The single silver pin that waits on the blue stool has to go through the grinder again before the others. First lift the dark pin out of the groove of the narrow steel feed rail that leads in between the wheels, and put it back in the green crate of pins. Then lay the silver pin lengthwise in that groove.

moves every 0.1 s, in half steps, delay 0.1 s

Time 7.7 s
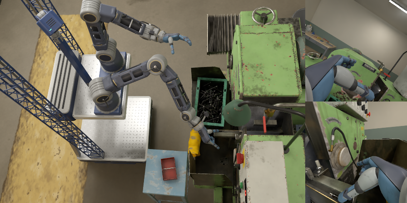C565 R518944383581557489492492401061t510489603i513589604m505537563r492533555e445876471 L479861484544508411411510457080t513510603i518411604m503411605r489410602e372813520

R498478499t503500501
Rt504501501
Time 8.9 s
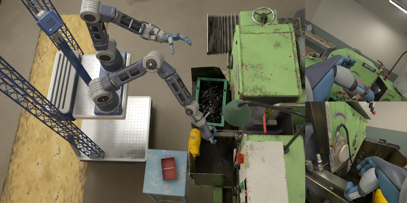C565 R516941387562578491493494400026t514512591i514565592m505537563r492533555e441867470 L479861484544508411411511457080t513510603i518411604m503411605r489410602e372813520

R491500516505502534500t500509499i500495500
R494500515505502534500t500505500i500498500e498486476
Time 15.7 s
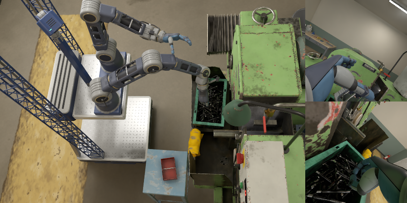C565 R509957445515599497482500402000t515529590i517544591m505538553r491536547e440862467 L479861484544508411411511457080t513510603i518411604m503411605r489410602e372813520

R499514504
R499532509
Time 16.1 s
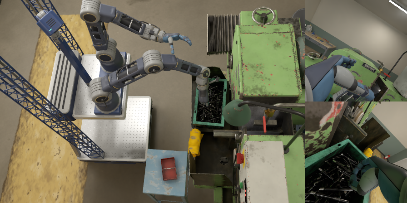C565 R509961446515599497482500402000t515529590i517544591m505538553r491536547e441865468 L479861484544508411411511457080t513510603i518411604m503411605r489410602e372813520

R498524503
R499516502
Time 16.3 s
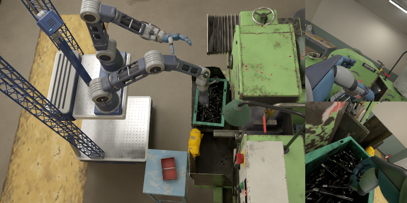C565 R510965447515599497482500402000t515529590i517544591m505538553r491536547e442867469 L479861484544508411411510457080t513510603i518411604m503411605r489410602e372813520

R500508500
hold
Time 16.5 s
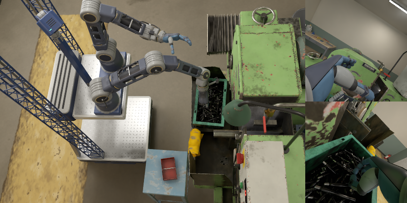C565 R510967447515599497482500402000t515529590i517544591m505538553r491536547e442869469 L479861484544508411411511457080t513510603i518411604m503411605r489410602e372813520

hold
hold
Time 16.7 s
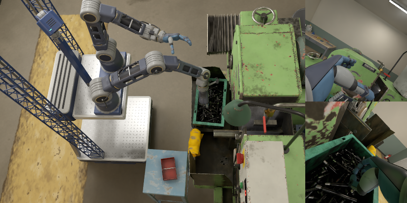C565 R510968447515599497482500402000t515529590i517544591m505538553r491536547e443869469 L479861484544508411411511457080t513510603i518411604m503411605r489410602e372813520

Rt500502499i500497498
Rt500501500i500499500
Rt500498500i500502500
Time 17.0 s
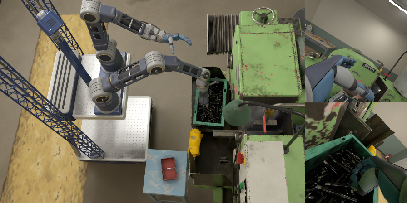C565 R510968447515599497482500402000t515529590i517544591m505538553r491536547e443869469 L479861484544508411411511457080t513510603i518411604m503411605r489410602e372813520

Rt500495500i500505500
Rt500491501i500512500m500499502r500499502
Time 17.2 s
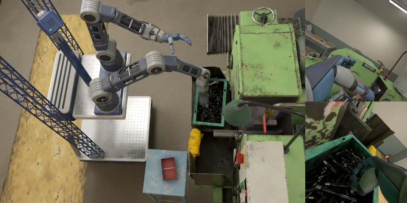C565 R510968447515599497482500402000t515528590i517545591m505538553r491536547e443869469 L479861484544508411411511457080t513510603i518411604m503411605r489410602e372813520

Ri499510500m500500505r500498505
R497498500t500497500i498506500m500500505r500498507
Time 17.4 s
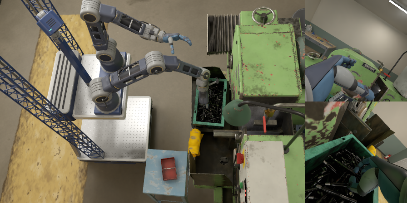C565 R510968447515599497482500402009t515523591i517552591m505537554r492535548e443869469 L479861484544508411411511457080t513510603i518411604m503411605r489410602e372813520

Ri498502500m500500505
Rm500500505r500500504
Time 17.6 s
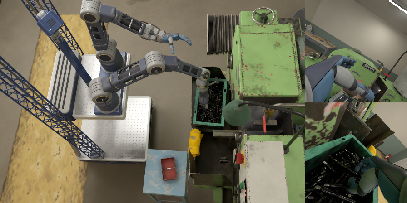C565 R510967447515599497482500402012t515522591i516555591m505537558r492534552e443869469 L479861484544508411411511457080t513510603i518411604m503411605r489410602e372813520

Rt499500500
hold
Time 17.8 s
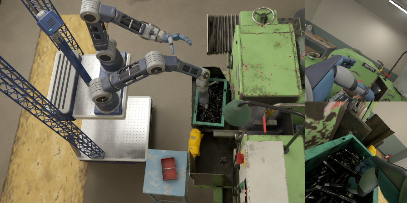C565 R510967447515599497482500402012t515522590i515556591m505537561r492534554e443869469 L479861484544508411411511457080t513510603i518411604m503411605r489410602e372813520

Rm500500501
hold
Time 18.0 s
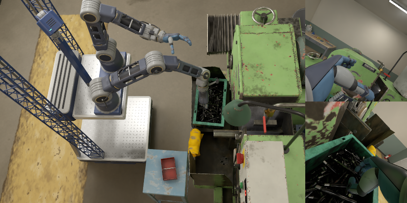C565 R510967447515599497482500402012t514522590i515556591m505537562r492534555e443869469 L479861484544508411411511457080t513510603i518411604m503411605r489410602e372813520

hold
hold
Re503500490
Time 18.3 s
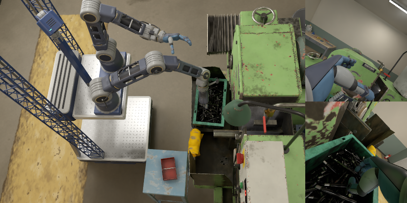C565 R510967447515599497482500402012t514522591i515556591m505537562r492534555e443869469 L479861484544508411411511457080t513510603i518411604m503411605r489410602e372813520

Re504500481
R497492498e503496480
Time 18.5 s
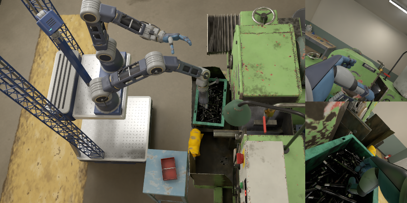C565 R510967447515599497483500402012t514522591i515556591m505537562r492534555e443869468 L479861484544508411411511457080t513510603i518411604m503411605r489410602e372813520

R491476496e495482486
R488454493t500501500e485464489
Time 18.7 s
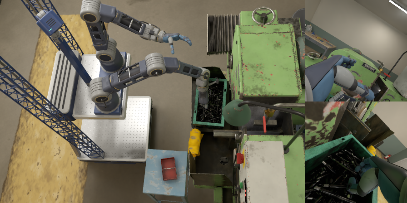C565 R509966447515599497482500402012t514522591i515556591m505537562r492534555e443869466 L479861484544508411411510457080t513510603i518411604m503411605r489410602e372813520

R483432490e475448489
R479420487e469440488
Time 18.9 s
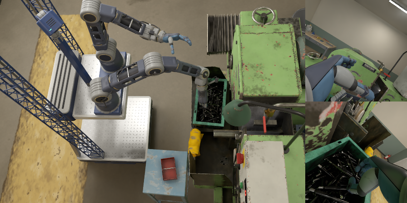C565 R508961446515599497482500402012t514522591i515556591m505537562r492534555e441865465 L479861484544508411411510457080t513510603i518411604m503411605r489410602e372813520

R478418486
R479424487
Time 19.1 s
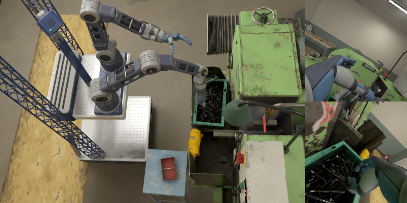C565 R506952445515599497483500402011t514523591i515556591m505537562r492534555e438858464 L479861484544508411411511457080t513510603i518411604m503411605r489410602e372813520

R484440491
R489460492
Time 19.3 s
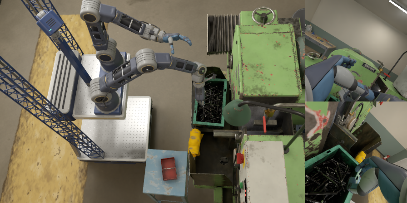C565 R504944444515599498483500402011t514523591i515556591m505537562r492534555e434851463 L479861484544508411411511457080t513510603i518411604m503411605r489410602e372813520

R494480495
hold
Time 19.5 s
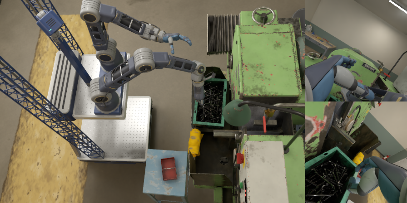C565 R503941443515599497482500402011t514523591i515556591m505537562r492534555e432848462 L479861484544508411411511457080t513510603i518411604m503411605r489410602e372813520

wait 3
R496500502503500500500
R492506504506500502500
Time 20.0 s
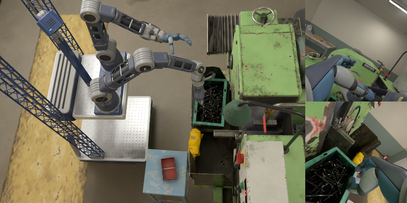C565 R503940443515599497482500402011t514523591i515556591m505537562r492534555e432848462 L479861484544508411411511457080t513510603i518411604m503411605r489410602e372813520

R491510506511498505500
R489514509515496506500e499498494
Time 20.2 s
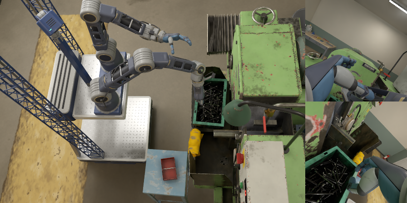C565 R502941443514599500483502402011t514523591i515556591m505537562r492534555e432848461 L479861484544508411411511457080t513510603i518411604m503411605r489410602e372813520

R486516509518496506500e498496499
R485520514522494507500e498496496
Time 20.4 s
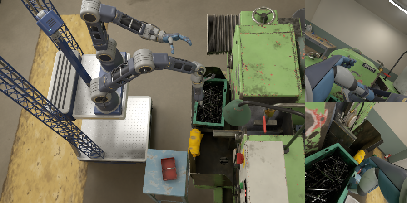C565 R501943444512599505484507402011t514523591i515556591m505537562r492534555e432848461 L479861484544508411411511457080t513510603i518411604m503411605r489410602e372813520

R487522515526494504500e497496490
R487520518529494504500e497496488
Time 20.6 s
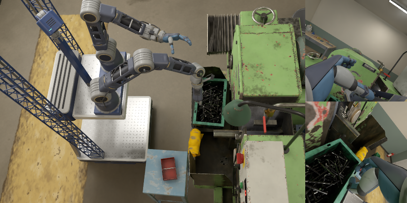C565 R500945446509599514485515402011t514523591i515556591m505537562r492534555e431847460 L479861484544508411411511457080t513510603i518411604m503411605r489410602e372813520

R489516519532492501500e497494488
R491514519532492496500e497492488
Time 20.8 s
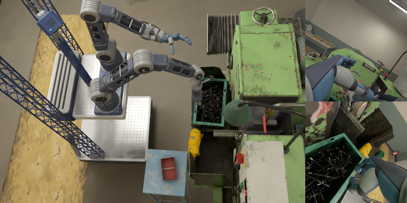C565 R499948449508597525487526404011t514523591i515556591m505537562r492534555e431847459 L479861484544508411411510457080t513510603i518411604m503411605r489410602e372813520

R498510516532494494500e495494486
R503506512531494488500e496494485
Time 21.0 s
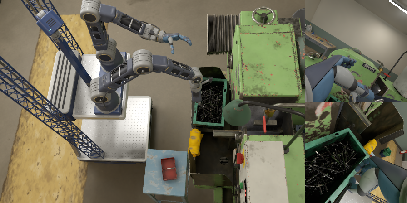C565 R498950451508593537491537408011t514523591i515556591m505537562r492534555e430846458 L479861484544508411411511457080t513510603i518411604m503411605r489410602e372813520

R510502507530494482500e495492484
R516496499527496477500e495492484
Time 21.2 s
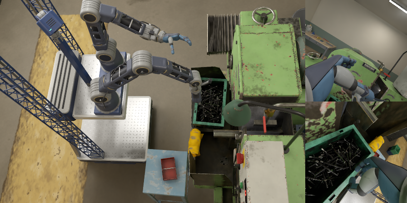C565 R499951453511587548495548413011t514523591i515556591m505537562r492534555e430845456 L479861484544508411411510457080t513510603i518411604m503411605r489410602e372813520

R520492490522500474500e493494482
R522486477516504472500e493492482
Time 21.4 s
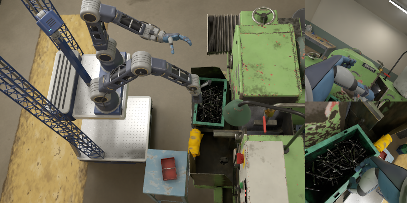C565 R501950453517581557500557418011t514523591i515556591m505537562r492534555e429844455 L479861484544508411411511457080t513510603i518411604m503411605r489410602e372813520

R523482462510506470500e493492482
R523480448502508467500e493492482
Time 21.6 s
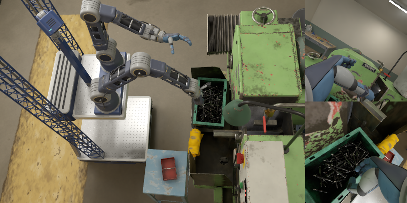C565 R503949452523576561505561421011t514523591i515556591m505537562r492534555e428843453 L479861484544508411411510457080t513510603i518411604m503411605r489410602e372813520

R520480433495512469500e492492484
R512480419488518472500e492492484
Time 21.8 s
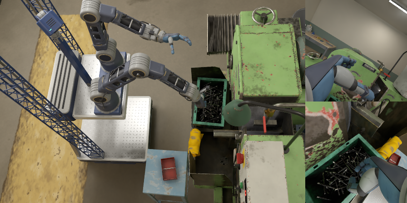C565 R507947445537570561511562422011t514523591i515556591m505537562r492534555e427842451 L479861484544508411411511457080t513510603i518411604m503411605r489410602e372813520

R503480408483520475500e492490484
R490482399477522481500e492490484
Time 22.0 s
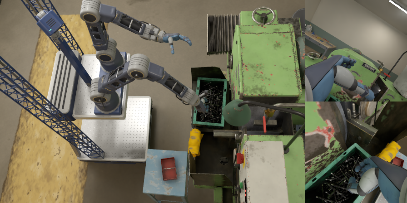C565 R509945436548568555512557419011t514523591i515556591m505537562r492534555e426841449 L479861484544508411411511457080t513510603i518411604m503411605r489410602e372813520

R476484393474526488500e491492486
R462488393472528494500e491494489
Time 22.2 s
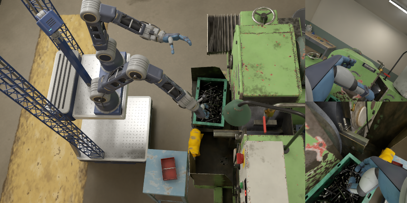C565 R509943425557568545509549413011t514523591i515556591m505537562r492534555e425840447 L479861484544508411411511457080t513510603i518411604m503411605r489410602e372813520

R450488392471530499500e491494489
R437492397472530507500e491494489
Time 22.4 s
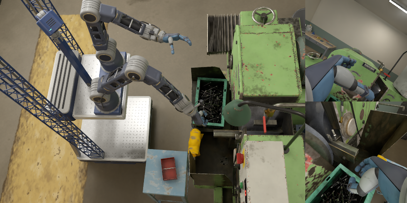C565 R505942412563571531501540408011t514523591i515556591m505537562r492534555e424839446 L479861484544508411411510457080t513510603i518411604m503411605r489410602e372813520

R427496407476530512500e493494490
R420500417478530516500e494494491
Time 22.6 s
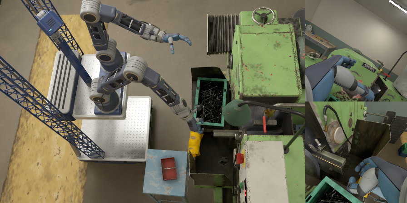C565 R498941400564575516489530405011t514523591i515556591m505537562r492534555e423838444 L479861484544508411411511457080t513510603i518411604m503411605r489410602e372813520

R415500426483530520500
R413502439486528522500
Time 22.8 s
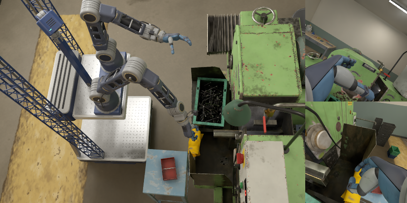C565 R489941390561580503477521405011t514523591i515556591m505537562r492534555e422837443 L479861484544508411411511457080t513510603i518411604m503411605r489410602e372813520

R415502450491524523500e495496494
R420502461493522522500e496498495
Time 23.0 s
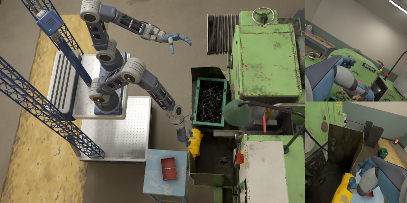C565 R480941383553584492465514407011t514523591i515556591m505537562r492534555e421837442 L479861484544508411411511457080t513510603i518411604m503411605r489410602e372813520

R427502471495520521500e495498494
R432504478499518519500e496498492
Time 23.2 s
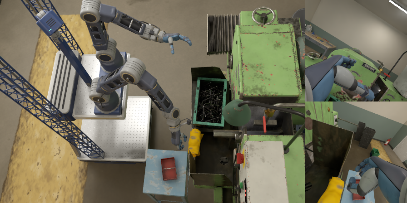C565 R471942378545588486457508410011t514523591i515556591m505537562r492534555e420836441 L479861484544508411411511457080t513510603i518411604m503411605r489410602e372813520

R443502486501516516500e496498495
R454500491501512513500
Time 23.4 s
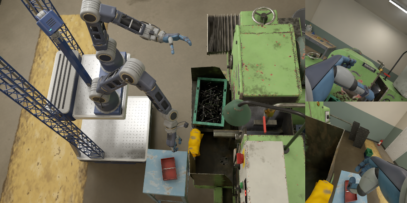C565 R463943375537591483450504414011t514523591i515556591m505537562r492534555e419836441 L479861484544508411411510457080t513510603i518411604m503411605r489410602e372813520

R465500494500510510500
R477500498500506507500
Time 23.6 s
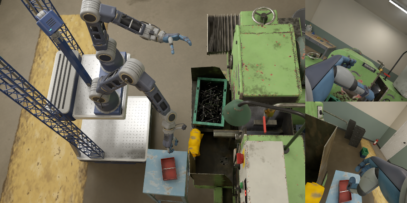C565 R459943375533593482446502416011t514523591i515556591m505537562r492534555e419835440 L479861484544508411411511457080t513510603i518411604m503411605r489410602e372813520

R488500499
hold
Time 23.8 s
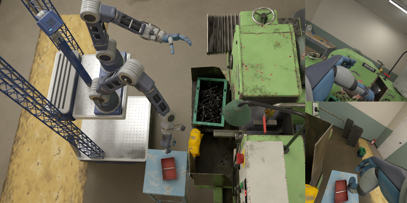C565 R455943374529594480443500417011t514523591i515556591m505537562r492534555e419835439 L479861484544508411411511457080t513510603i518411604m503411605r489410602e372813520

R497498500
hold
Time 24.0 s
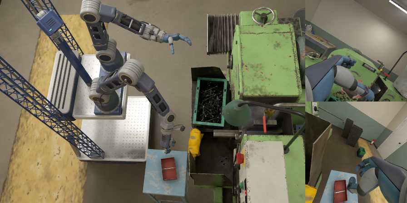C565 R454943374528594480443500418011t514523591i515556591m505537562r492534555e419835439 L479861484544508411411511457080t513510603i518411604m503411605r489410602e372813520

hold
R494524495500494500500
R487550491500486500500e539534514
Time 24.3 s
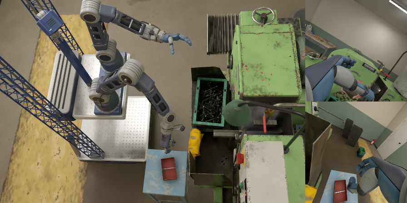C565 R454944374529594480444500417011t514523591i515556591m505537562r492534555e419835439 L479861484544508411411511457080t513510603i518411604m503411605r489410602e372813520

R484556491501484498500
R483550493500486497500e550548534
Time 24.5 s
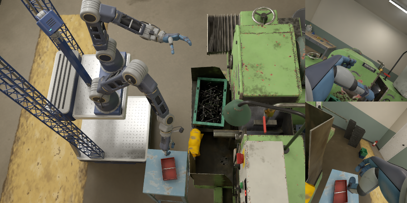C565 R453951373529594483449500414011t514523591i515556591m505537562r492534555e423839441 L479861484544508411411510457080t513510603i518411604m503411605r489410602e372813520

R484546491498488499500e548550530
R483546493500488500500e530536492
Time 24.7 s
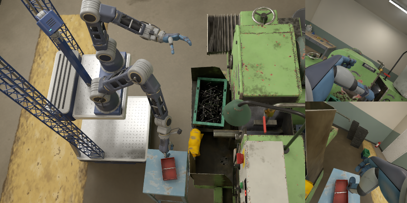C565 R451956372531594484454500411011t514523591i515556591m505537562r492534555e428844444 L479861484544508411411511457080t513510603i518411604m503411605r489410602e372813520

R480556490500484500500e506522430
R479572487498480499500e494524389
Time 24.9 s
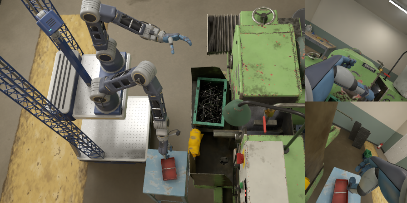C565 R449962371531594485458500409011t514523591i515556591m505537562r492534555e432848444 L479861484544508411411511457080t513510603i518411604m503411605r489410602e372813520

R482580484500476497500e493542384
R480590483500472497500
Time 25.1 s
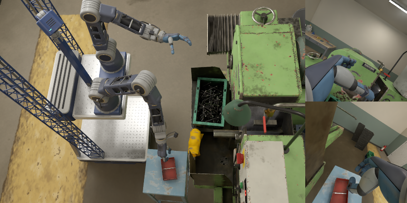C565 R447970369532594487465499406011t514523591i515556591m505537562r492534555e431851432 L479861484544508411411510457080t513510603i518411604m503411605r489410602e372813520

R476598482500470497500
R475600484501470496500
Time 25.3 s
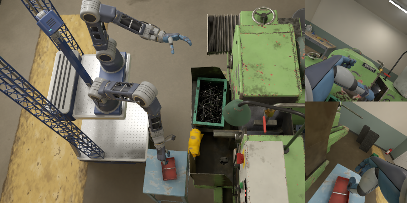C565 R445981367534594491476499403011t514523591i515556591m505537562r492534555e431858420 L479861484544508411411511457080t513510603i518411604m503411605r489410602e372813520

R473600483501472498500
R473600483501472498500
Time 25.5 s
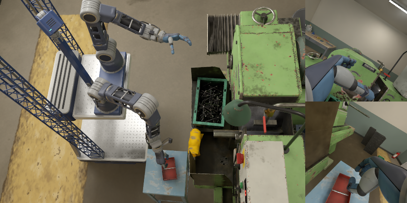C565 R442992366536593495486500401011t514523591i515556591m505537562r492534555e431867409 L479861484544508411411511457080t513510603i518411604m503411605r489410602e372813520

R475594484500472497500
R478576486500478497500
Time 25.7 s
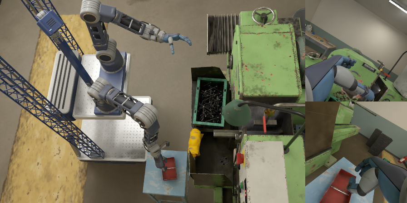C565 R440999364537593499497501400011t514523591i515556591m505537562r492534555e429878400 L479861484544508411411511457080t513510603i518411604m503411605r489410602e372813520

R484552491498484499500
R491524496
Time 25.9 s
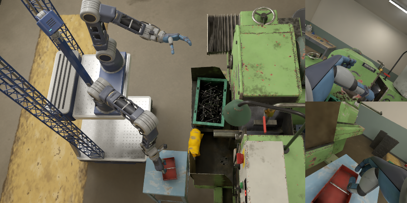C565 R438999363537593502505500400011t514523591i515556591m505537562r492534555e427888394 L479861484544508411411511457080t513510603i518411604m503411605r489410602e372813520

R496504499500498500500
hold
